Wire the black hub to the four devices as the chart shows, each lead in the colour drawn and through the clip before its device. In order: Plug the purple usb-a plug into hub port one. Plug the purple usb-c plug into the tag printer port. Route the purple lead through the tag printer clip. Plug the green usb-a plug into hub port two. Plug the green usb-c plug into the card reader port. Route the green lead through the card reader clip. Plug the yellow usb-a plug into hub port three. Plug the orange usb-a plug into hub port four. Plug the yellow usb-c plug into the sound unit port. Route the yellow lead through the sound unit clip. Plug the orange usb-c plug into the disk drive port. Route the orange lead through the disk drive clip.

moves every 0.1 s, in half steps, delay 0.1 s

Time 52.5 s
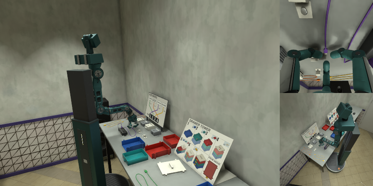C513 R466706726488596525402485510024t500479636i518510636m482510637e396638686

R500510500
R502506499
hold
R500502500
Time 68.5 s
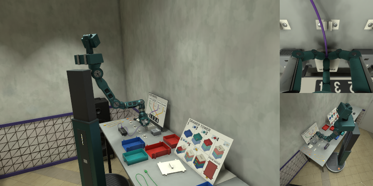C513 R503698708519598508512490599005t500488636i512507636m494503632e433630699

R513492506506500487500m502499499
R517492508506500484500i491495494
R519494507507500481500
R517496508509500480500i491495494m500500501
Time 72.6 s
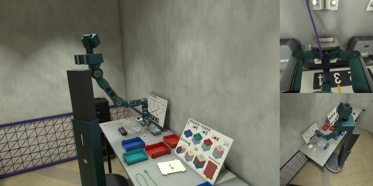C513 R512696712520596518511480597005t500488636i512507636m494503633e440627700

R505504497i490496495
R505504497t500506497i490496495m503498498
R505502497i490496494m503498497
R505502497i491497495
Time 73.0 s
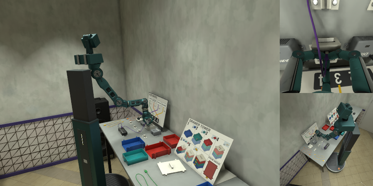C513 R512696712520596518511480597005t500488636i512507636m494503633e441626700

Ri491497495
Ri491497496m503499498
Ri491497496
Ri491497496
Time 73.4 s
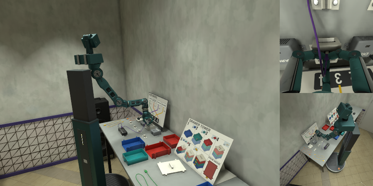C513 R512696712520596518511480597005t500488636i512507636m494503633e441626700

Ri491497496
R503502498499502491500i491497496
R502504499498502482500t500505497i491497496
R498502501497502478500i491497496
R498504501499502479500i491497496
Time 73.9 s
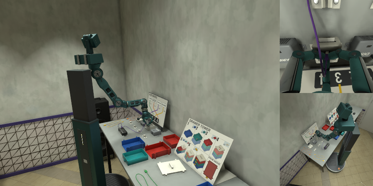C513 R512696712526595517511480597005t500488636i512507636m494503633e437628699

R500506500500502481500i491497496
R498506501501500483500i491497495
R498508501501500487500i491497495m503499497
R500508500502500492500i491497496m503499497
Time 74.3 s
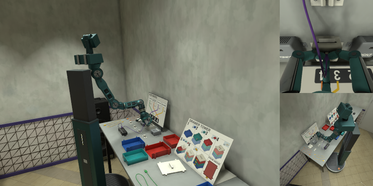C513 R512696712538591516509479597005t500488636i512507636m494503633e430632698

Rt500506497i491497496m504498497
Rt500507496i490496495m505498497
Ri489496495
Ri489496495
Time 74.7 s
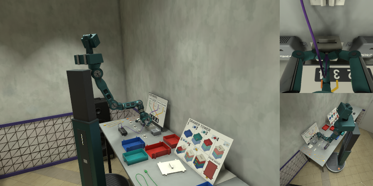C513 R512696712542589517508478597005t500488636i512507636m494503632e428632697

Ri490496495m504498497
R501510502i490496495m504498497
R501512502i490497495m504498497
R501514502i490497495m504498497
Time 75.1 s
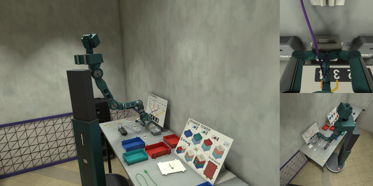C513 R512696712542589517508478597004t500488636i511507636m495503632e428632697

R501516502i490497495m504498497
R501518502i490497496m504498497
R500520500i490497496
R500522500t500508495i489494493
R500524500
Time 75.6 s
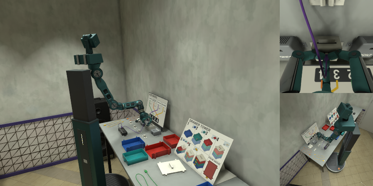C513 R512696712542589518508477597004t500488636i511506635m495503632e428632697

hold
R500524500t500509495i488493493m505497496
Rt500510494i488493492m506496495
Ri487493492
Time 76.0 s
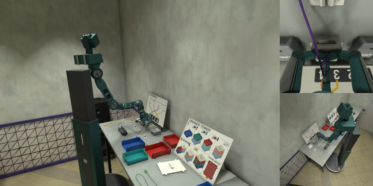C513 R512696712541589518508477597004t500488635i511506635m495503632e428632697

hold
hold
R501518502
R499512503
R499508503
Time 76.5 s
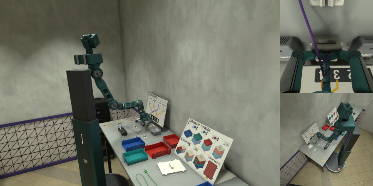C513 R512696712541590518509477597004t500488635i511506635m495503632e429632697

R499504503499500498500
hold
hold
R499504503t500507496i491495494m504498497
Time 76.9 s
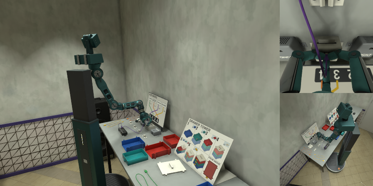C513 R512696712541590518509477597004t500488636i511506635m495503632e428633697

R499502503t500502499i497498498m501499499
R498500501495500510500t500499500i501500500m499500500
R496500501490500521500t500499500
R496498501489500527500t500498500i501501500m498501500
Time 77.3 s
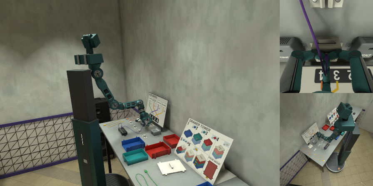C513 R511696712536592515510480597006t500486636i513507636m495503632e429632698

R494496499489500527500t500498499i501501499m498501499
R494496499489500527500t500496499i503502499m496502500
R494496499489500527500
R497496499491500523500t500499500i501501500
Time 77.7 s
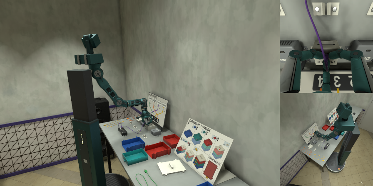C513 R510696712517598507513491599012t500483635i515508635m492505632e439627702

R499498498494500516500t500500501i500500501m495503503
Rm495503503
Ri500500501m495503503
hold
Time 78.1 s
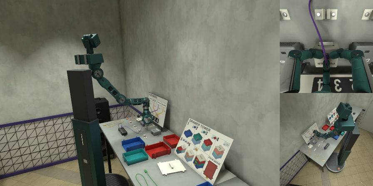C513 R509695711508600503513496599017t500482636i515509636m487507634e447622705

Rm498501501
Rm498501501
hold
Rt500503500i498499500m502499501
Rt500505500i496498500m504498500
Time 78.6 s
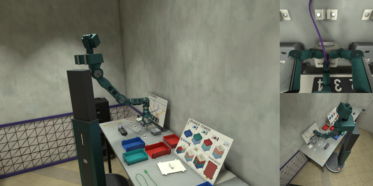C513 R509695711508600503513496599019t500482636i516509636m485509636e447622704

R501500502t500505500m504498500
Rt500504500i496498500m504498500
Rt500499500i499500500m504498500
Rt500504496i493496494m506496495
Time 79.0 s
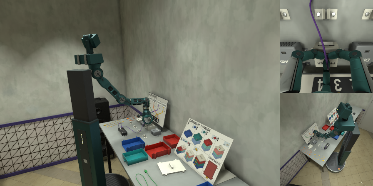C513 R509695711508600503513496599011t500487637i513507637m488507636e447621705

Rt500510492i486492488m512493489
R500502500i486492488m511494489
R500504500t500510493m510494492
R501508502t500511493m510494492
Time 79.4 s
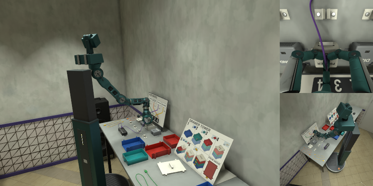C513 R509696711508600503513496599006t500488635i511506635m492504634e447621705

R501512502t500511492i485491488m511493490
R501516502t500513491i483490486m513492489
R503520501t500514490i481489484m515491487
R503520501t500515489i481489483m516491486
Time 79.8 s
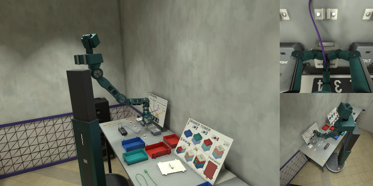C513 R509696711508600503513496599006t500488635i511506635m492504633e447621705

R501522502i480489483m516491485
R501526502
hold
hold
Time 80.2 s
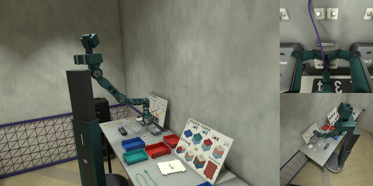C513 R509697711509600503513496599006t500488634i511506634m492505633e448620705

hold
R501518502
R501512502
R501506502
R498502501
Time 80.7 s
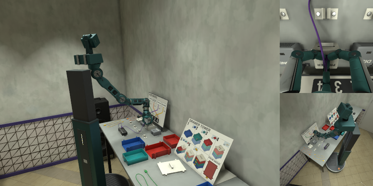C513 R509697711508600503513496599006t500488634i511506634m492505633e448621705

hold
hold
R500502500t500512492i484491488m513493489
R500500500t500504497i494497496m505497496
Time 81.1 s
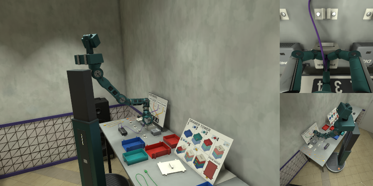C513 R509697711508600503513496599006t500488635i511506634m492505633e447621705

Rt500499500i500500501m499500500
R500496500t500498500i501501500
R498486501t500498500i502501500m498501500
R501478502501500497500t500498499i502501499m498501499
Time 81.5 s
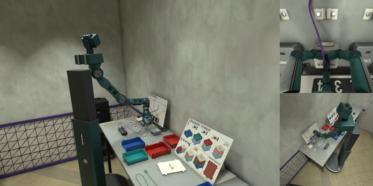C513 R509696711508600503513495599009t500486635i512507635m491505634e447621705

R504474502506500487500t500495500i505503500m494503501
R507474503510500475500t500495501m493504502
R507474503513500468500i504502501
R507472503512500471500t500498501m496502502
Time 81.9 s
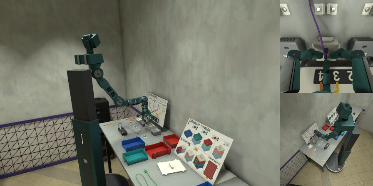C513 R511690712520598508512489599020t500481636i516509635m486508635e441626702

R506478501507500481500i501501501
R503486501
R501494502
R501498502
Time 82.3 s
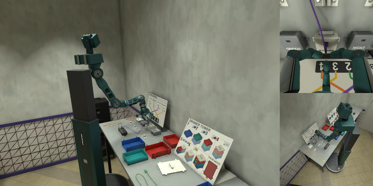C513 R512686712532594513511483598024t500480636i518510636m483510636e434630700

hold
hold
hold
hold
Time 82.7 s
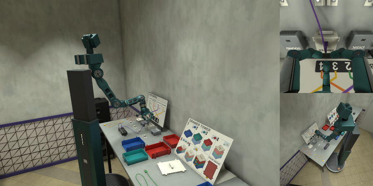C513 R512686712531594512511483598024t500480636i518510636m483510636e434630700

hold
Rt500502507i495497504m501500505
Rt500502508m484509508
Ri496498504m480511507
Rt500500503i501500505m479512506
Rt500499502i503502506m483510504
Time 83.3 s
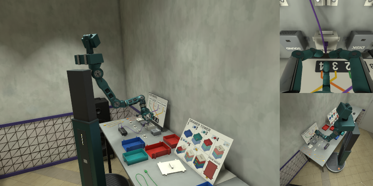C513 R512686712531594512511483598028t500481644i514508640m472516643e434630700

Ri504502506m488507504
Ri505503506m491505503
Ri505503506m492504503
Rt500497503i505503505m493504503
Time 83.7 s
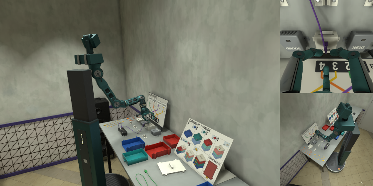C513 R512686712531594512511483598045t500481646i518511647m455526649e434630700

Rt500492506m493504502
Rm492504502
Rm494504501
R499498498
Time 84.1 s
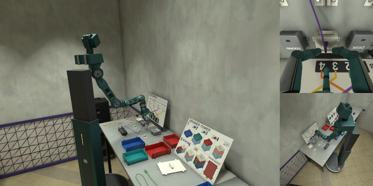C513 R512686712531594512511483598060t500474651i523513652m446531652e434630700

R493488493502494499500
R484478487502488499500
R465482472502480496500
R448494460504470495500
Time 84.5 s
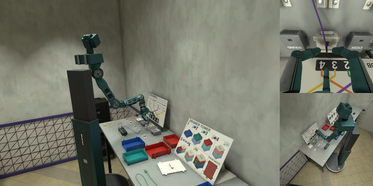C513 R510683711531594514506483598064t500473652i523513652m442533652e431631698

R432504447504462495500
R429512442504458495500
R443534453504464495500
R465554472502472496500
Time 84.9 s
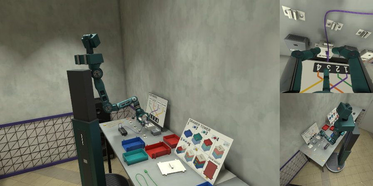C513 R497684701529592525480480596064t500473652i523513652m442533652e413637690

R488556493501484497500
R504546507
R510534512
R509526511
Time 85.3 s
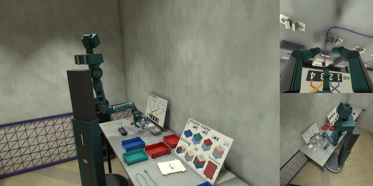C513 R493694698527591531466479592064t500473652i523513652m442534652e406638688

R506516506
hold
hold
hold
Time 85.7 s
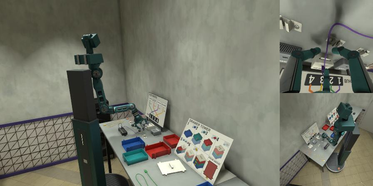C513 R494698699528591531467479592065t500473652i523513652m441534652e407638688

Rt500517501i490494502
hold
Rt500514500i488493500
Ri491495498
hold
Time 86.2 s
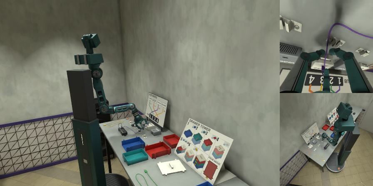C513 R494698699528591530467479592048t500488653i514508654m441534652e407638688

hold
hold
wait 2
R487480499502516499500
R474460500505532497500
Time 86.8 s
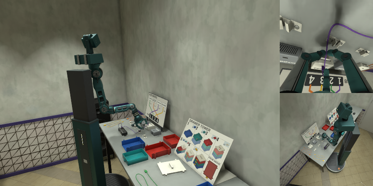C513 R494698699528591530467479592044t500489653i510506653m441534652e407638688

R464454504504540495500
R458464506502544496500
R458480506502542499500
R460494505501534502500
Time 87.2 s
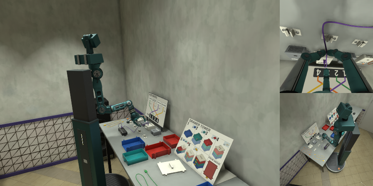C513 R487689700538589523493478597043t500490653i510506653m442534652e400638687

R458500494499520506500
R454498485497508507500
R451496480498500508500
R452496481497498509500
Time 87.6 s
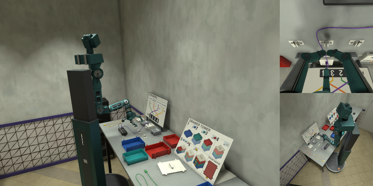C513 R479688699540590516510478597042t500490653i509505653m442534652e395638686

R467496486494500513500
R480496491494500516500
R493496497
hold
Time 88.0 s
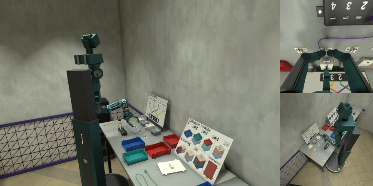C513 R470687695531594513511483598042t500490653i509505653m442534652e392638685

hold
hold
Rt500483499i510506499
hold
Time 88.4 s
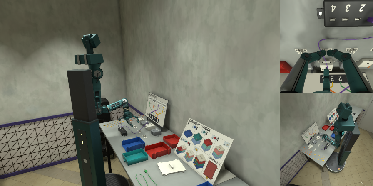C513 R470687695530595513511483598042t500490653i509505653m442534652e392638685

Rt500486500i512507500
Ri509505501
hold
hold
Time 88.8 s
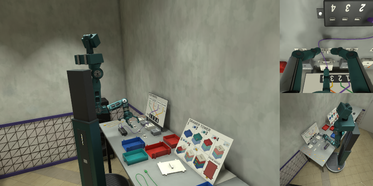C513 R470687695530595513511483598062t500473653i521512652m442534652e392638685

hold
hold
hold
R518494505500492500500
R539490513501484497500
